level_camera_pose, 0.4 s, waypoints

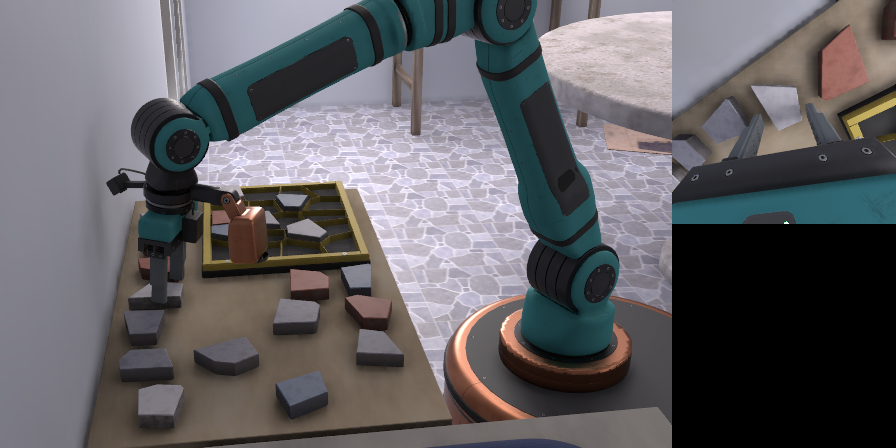R -244 591 1108, -10 99 2, 19 0 98, 59. Camera 1423, 0 41 91, 100 1 0
R439648527490599502519500598059

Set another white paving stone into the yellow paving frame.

R439649527490599502519500598059
